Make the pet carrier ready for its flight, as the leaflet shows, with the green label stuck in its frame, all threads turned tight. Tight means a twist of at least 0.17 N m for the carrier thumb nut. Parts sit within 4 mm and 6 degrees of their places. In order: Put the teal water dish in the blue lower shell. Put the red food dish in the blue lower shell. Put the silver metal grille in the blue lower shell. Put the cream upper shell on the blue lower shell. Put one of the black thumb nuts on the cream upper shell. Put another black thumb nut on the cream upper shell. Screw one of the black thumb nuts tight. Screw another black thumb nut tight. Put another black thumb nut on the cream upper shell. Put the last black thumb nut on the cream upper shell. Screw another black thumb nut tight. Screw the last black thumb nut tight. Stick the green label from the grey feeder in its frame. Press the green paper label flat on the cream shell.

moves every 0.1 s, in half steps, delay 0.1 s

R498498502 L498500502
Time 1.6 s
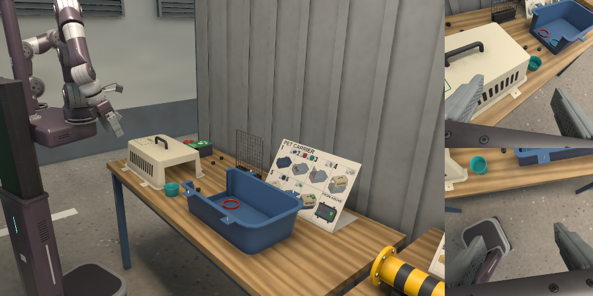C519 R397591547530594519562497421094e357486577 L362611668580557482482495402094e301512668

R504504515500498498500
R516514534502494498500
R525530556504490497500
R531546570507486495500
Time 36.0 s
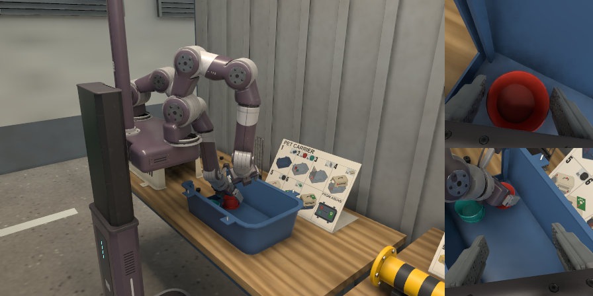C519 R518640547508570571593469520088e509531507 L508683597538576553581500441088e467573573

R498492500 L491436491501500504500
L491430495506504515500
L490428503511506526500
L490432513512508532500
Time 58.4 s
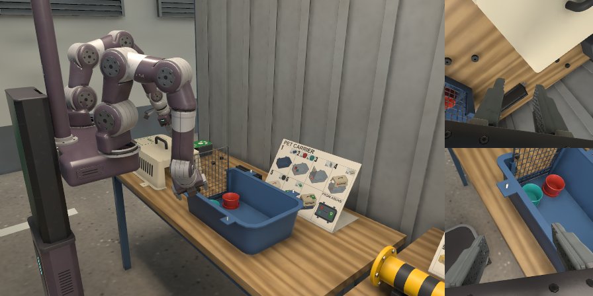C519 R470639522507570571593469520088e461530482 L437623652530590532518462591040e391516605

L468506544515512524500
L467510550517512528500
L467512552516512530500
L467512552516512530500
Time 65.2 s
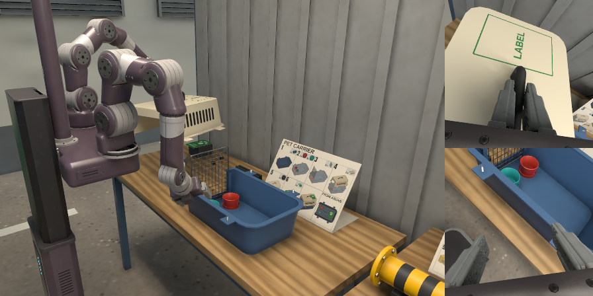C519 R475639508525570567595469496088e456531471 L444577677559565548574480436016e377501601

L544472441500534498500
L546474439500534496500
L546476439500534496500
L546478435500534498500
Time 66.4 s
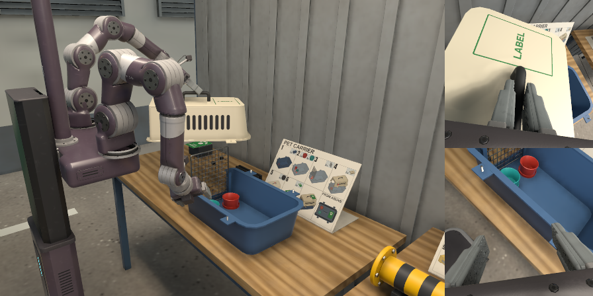C519 R475639508525570567595469496088e456530471 L475570634575565489504479402016e387500599

L542492425500534496500
L542492423498534498500
L540494422500534500500
L542494423500534498500
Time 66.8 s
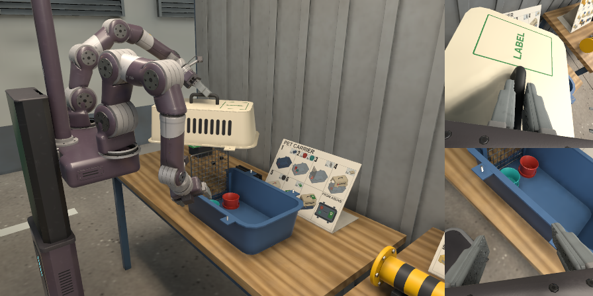C519 R475639508525570567595469496088e456530471 L485570618569565469477479405016e395504599

L542492421499534496500
L542494419498534498500
L541494416498534498500
L541496416498532498500
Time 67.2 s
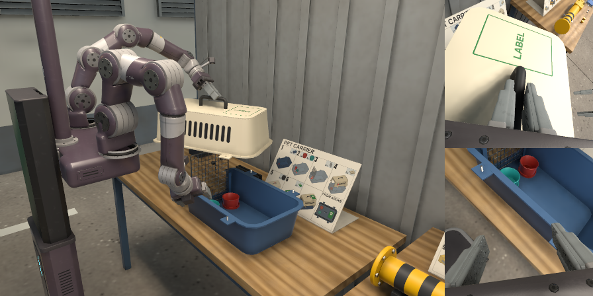C519 R475639508525570567595469496088e456530471 L494570600558566451452479415016e405509598

L541496416498532498500
L539498416498532498500
L539498416499532496500
L537500416497528496500
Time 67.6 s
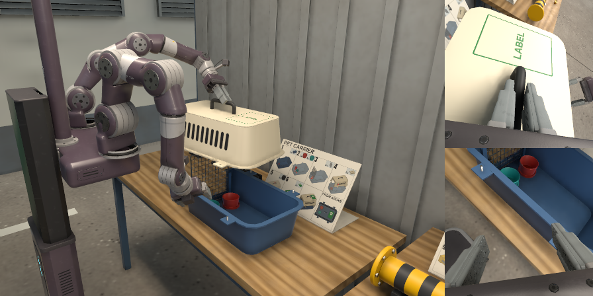C519 R475639508525570567595469496088e456530471 L504571582543565438431479430016e417519594

L535500416496524498500
L532500421498512498500
L527502429
L517502446
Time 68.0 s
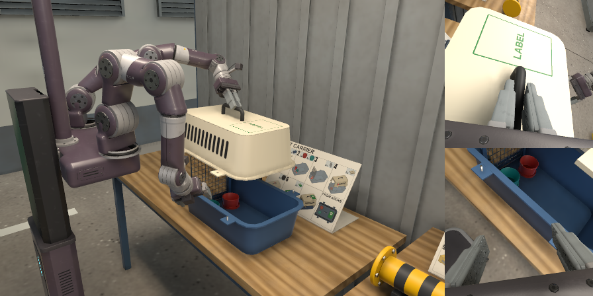C519 R475639508525570567595469496088e456530471 L512573564534565432422479441016e426527588

L507500463
L502496480
hold
hold
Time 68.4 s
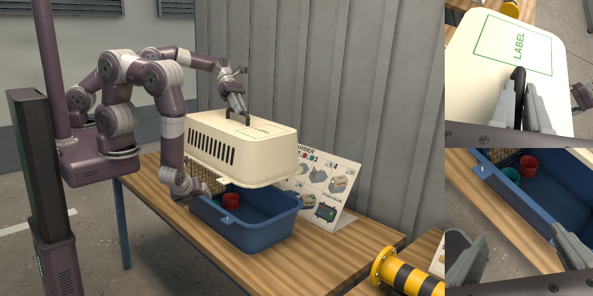C519 R475639508525570567595469496088e456530471 L515575557534565432422480441016e427529585

L496492503498500500500
L494492501
hold
hold
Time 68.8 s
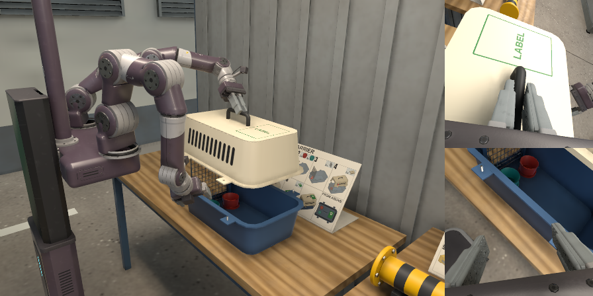C519 R475639508525570567595469496088e456530471 L515575557534565432422479441016e427529585

L494492501
L492490501
hold
hold
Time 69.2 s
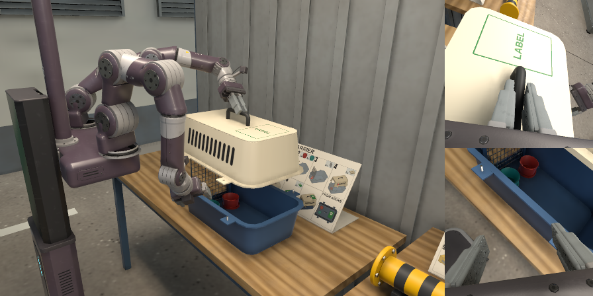C519 R475639508525570567595469496088e456530471 L515574557534565432422479441016e427528585

hold
L500504504499500496500
L505518509497500492500
L503534508
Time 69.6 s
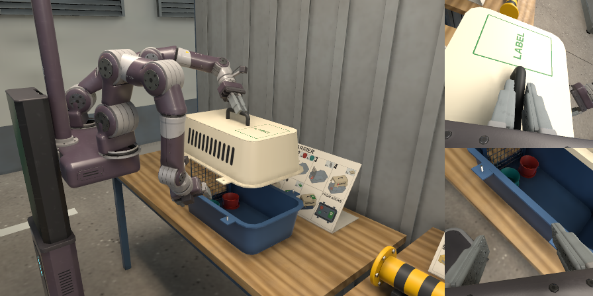C519 R475639508525570567595469496088e456530471 L515576557535563431421481442016e427530586

L498548504
L494556501
L492558501
L492558501500500500500
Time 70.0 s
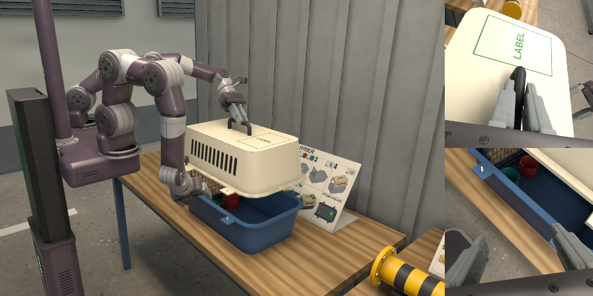C519 R475639508525570567595469496088e456530471 L516588558536562431421482442016e429535586

L494556501
L494552501
L494544501
L494532499
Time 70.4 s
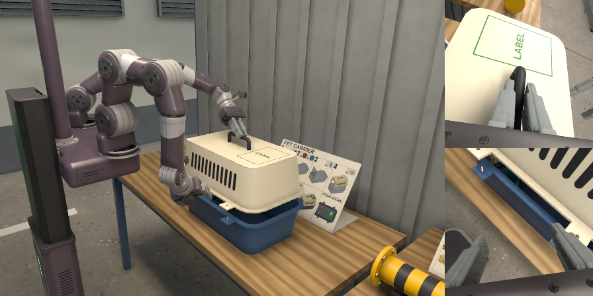C519 R475639508525570567595469496088e456530471 L516601558536563431421482442016e431542586

L496520498
L496506500
hold
hold
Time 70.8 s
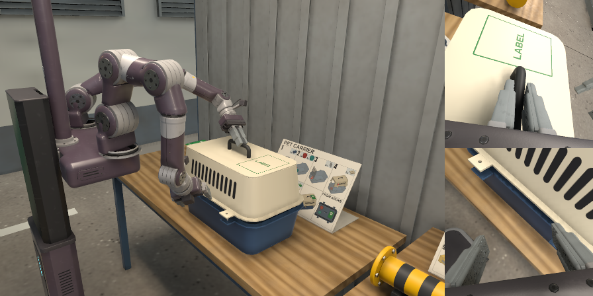C519 R475639508525570567595469496088e456530471 L516607557536563431421482442016e432544586

hold
hold
L498492502
hold
L496492501
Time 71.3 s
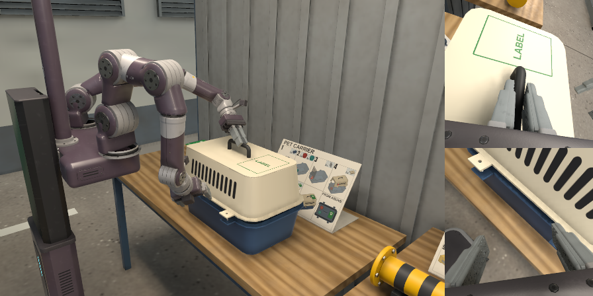C519 R475639508525570567595469496088e456530471 L516606557536563431421482442016e432544586

hold
hold
L496496501
L498500502
L498502504
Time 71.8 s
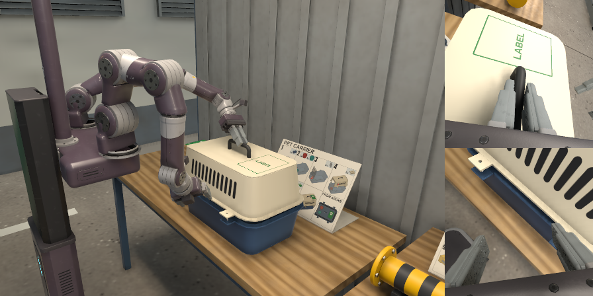C519 R475639508525570567595469496088e456530471 L516607557536563431421482442016e432545586

L496502503
L496504501
L494506501
L496506501
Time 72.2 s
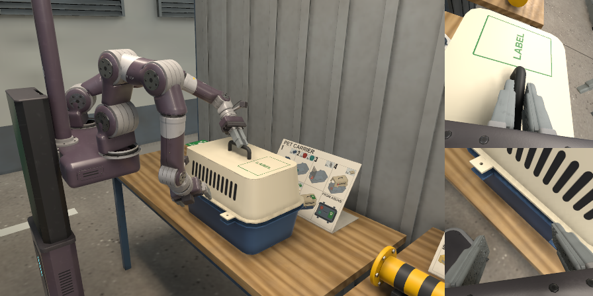C519 R475639507525570567595469496088e456530471 L517609557536563431421482441016e432547587

L496504501500500500500
L494504501
L494504501
L494502501
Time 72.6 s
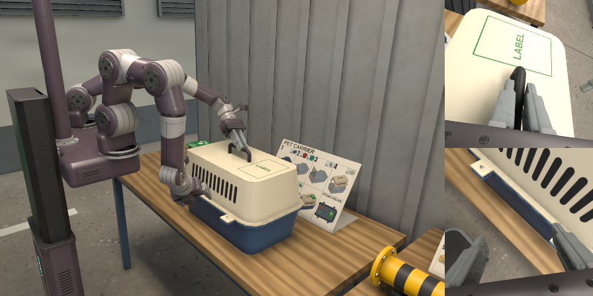C519 R475639508525570567595469496088e456530471 L517612558537563431421482442016e433548587

hold
hold
L496494501
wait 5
R498472502496496501500 L496498501502500500520
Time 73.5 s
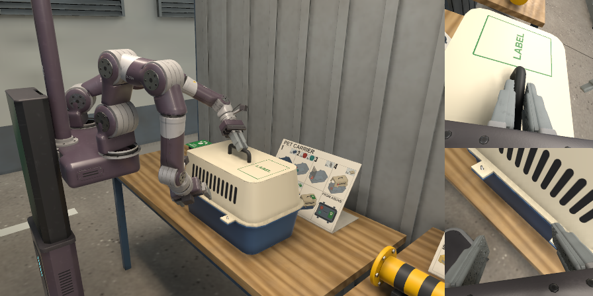C519 R475639508525570567595469496088e456530471 L517612558537563431421482441016e433548587

R497444506491490505500 L496496501
R498424518487482506500
R500414534487478508500 L493496505
R497416554487474510500 L490490513
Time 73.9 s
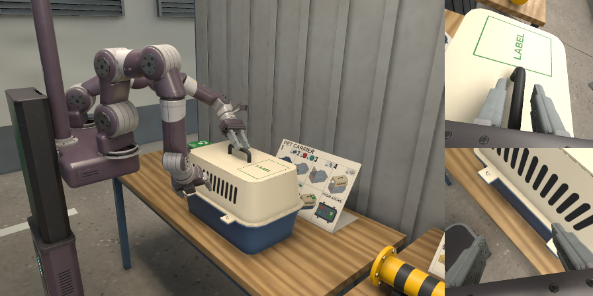C519 R475627510516575564596473507088e452513481 L517611558536563432421482441036e433548587

R491424571487472510500 L485480522
R482438582487472510500 L480470532
R475448590489470511500 L477460541
R470458595489470511500 L476462547502498496500
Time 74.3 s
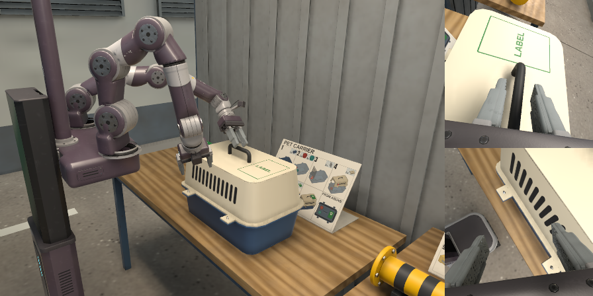C519 R472612526497583556594483529088e446500497 L514607563537563432421482441036e430542590

R468468597491470509460 L481468556505496493500
R465476598493468509460 L487472575509492489500
R465482598495468507460 L488478593512488485500
R463488602495468505486 L489482603514488482500
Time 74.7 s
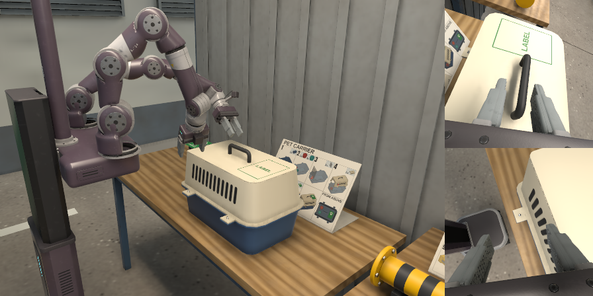C519 R466606547479586546586493551048e445497510 L510600578544564437423491437036e424534596

R461494602498468504500 L489486603514488482500
R459500602498468502500 L489488605514488484500
R461506602498470500500 L489490605512488485500
R463512600498470498500 L487494603509490489500
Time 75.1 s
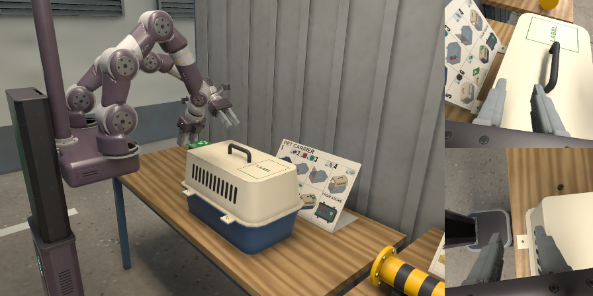C519 R458606569467587536571497570045e445500525 L508597601558563448429507430036e418532605

R465520598501470494500 L483502601509492493500
R468528595501470490500 L478512598509494495500
R468536595500472488500 L468520595506494497500
R472548591500472484500 L463522588504496497500
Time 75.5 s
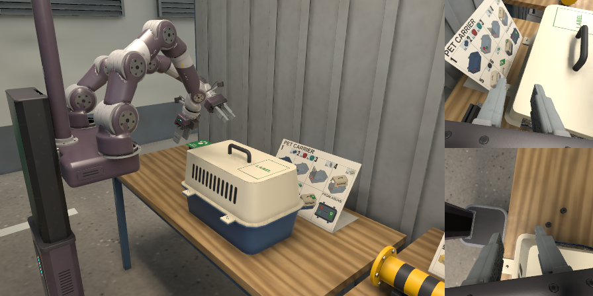C519 R451611590465590527554496584045e444508541 L504599623564563455434515427036e415536614

R477556584500472482500 L460522580504496499500
R485570575501472478500 L466516564
R494580566501472476500 L474506543
R504588551499474476500 L486500518500500500500
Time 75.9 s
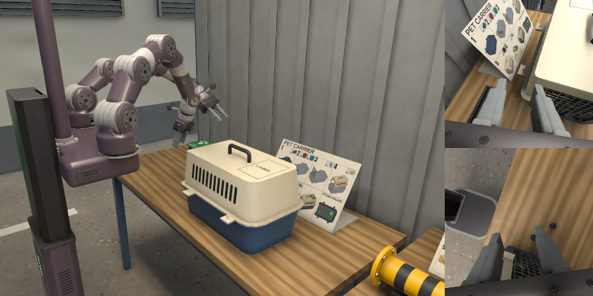C519 R447625608474595518534491594045e441522556 L497603640565563458435517426036e411540622

R512594536499474474500
R520596521499476474500
R525600507497476473500
R529600496496476471500
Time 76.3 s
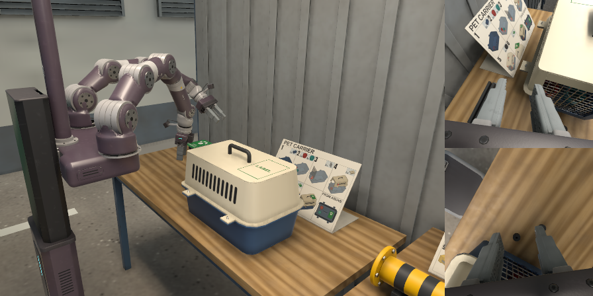C519 R451646615488599512514490598045e440539566 L496604641565563458435517426036e411540622

R532600488496476471500
R534598484495478473500
R535598480493478473500
R529586481493482477500
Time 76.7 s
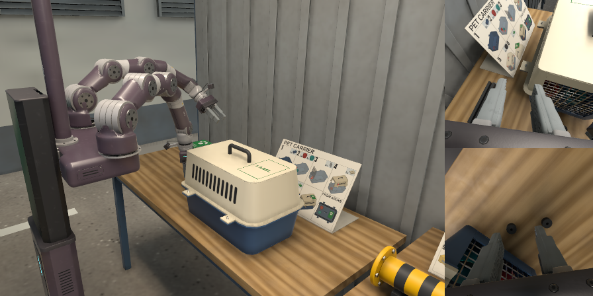C519 R458668613507600506495494600045e440557570 L495604641565563458435517426036e411540622

R522574485494486481500
R515556490496490485500
R509540491497492490500
R505520495
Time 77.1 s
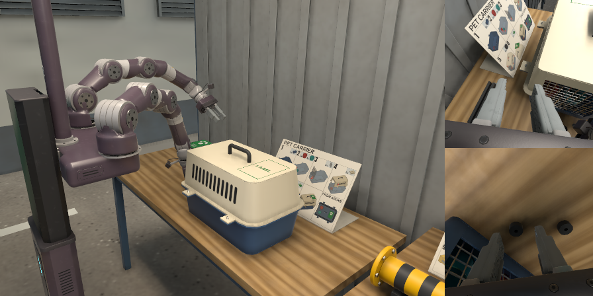C519 R463682611519598503485500599045e438570571 L496604641565563458435517426036e411540622

R500506496
hold
hold
hold
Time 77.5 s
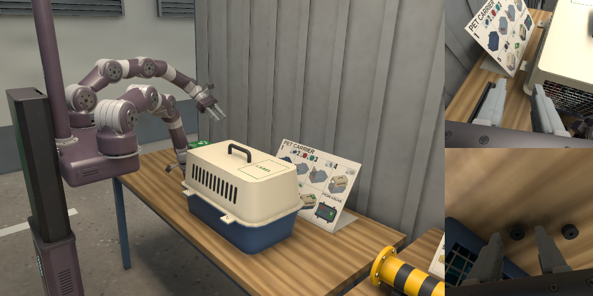C519 R463684610520598503484500599045e438571571 L496604641565563458435517426036e411540622

hold
R500498496 L500500496
R501498494 L503500494
R501498494
hold
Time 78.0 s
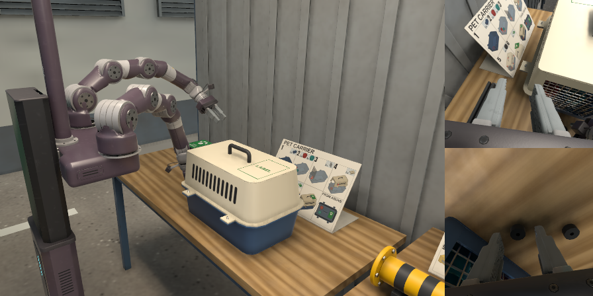C519 R463684610520598503484500599045e438571571 L496604641565563458435517426036e411540622

hold
R506506499
R514518498
R512524498
